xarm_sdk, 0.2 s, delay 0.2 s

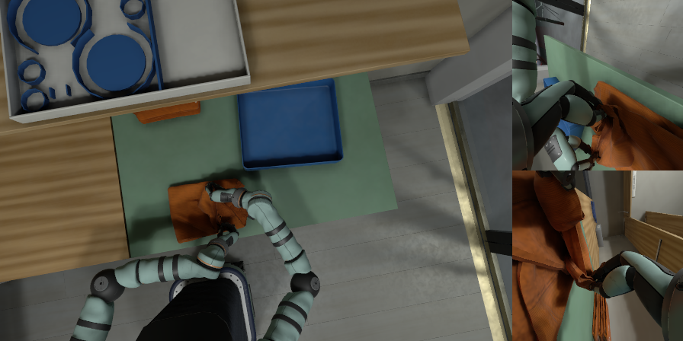R 594 -183 65, 58 28 -77, 0 94 35, 0, tips 11 37 103, 19 44 105, 4 44 105. L 452 -192 66, 57 28 -77, 0 94 34, 0, tips 14 -37 103, 18 -49 106, 4 -39 103. Base. Camera 491 -309 1244, 11 -2 -99, -18 -98 0
right.set_servo_cartesian([594.1, -183.4, 64.7, 155.7, 32.9, 166.2])
right.set_gripper_position(0)
right.move_thumb(11.0, 36.8, 102.9)
right.move_index(18.7, 43.8, 104.8)
right.move_middle(3.8, 44.0, 104.9)
left.set_servo_cartesian([452.3, -191.7, 66.2, 156.3, 32.4, 166.8])
left.set_gripper_position(0)
left.move_thumb(13.8, -37.4, 103.2)
left.move_index(17.5, -48.8, 106.0)
left.move_middle(3.8, -39.0, 102.6)
base.move(0.0, 0.0, 0.0)

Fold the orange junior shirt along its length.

right.set_servo_cartesian([593.2, -196.2, 60.3, 155.7, 32.6, 166.2])
right.move_thumb(14.8, 49.5, 97.4)
right.move_index(17.1, 34.7, 100.8)
right.move_middle(3.4, 38.2, 101.8)
left.set_servo_cartesian([450.8, -202.6, 61.7, 156.3, 32.4, 166.8])
left.move_thumb(15.1, -50.9, 97.0)
left.move_index(16.6, -34.2, 100.2)
left.move_middle(4.0, -38.4, 102.3)
base.move(0.2, 0.0, 0.0)
